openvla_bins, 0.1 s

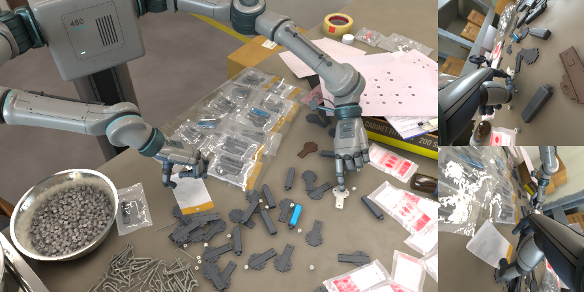R -71 84 921, 15 85 50, 95 -27 17, 37, tips 15 9 115, 15 86 116, 6 36 87, -9 32 78, -18 32 70. L 330 63 964, 37 77 53, 31 -64 70, 0, tips 33 -78 94, 28 -110 116, 5 -29 74, -8 -26 68, -19 -29 65. Camera 1562, -5 -67 -74

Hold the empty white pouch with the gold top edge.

128 128 128 128 128 128 101 128 128 128 128 128 128 128 128 128 128 128 128 128 128 128 128 124 124 128 128 128 2 128 128 128 129 129 128 128 128 128 128 128 128 128 128 128
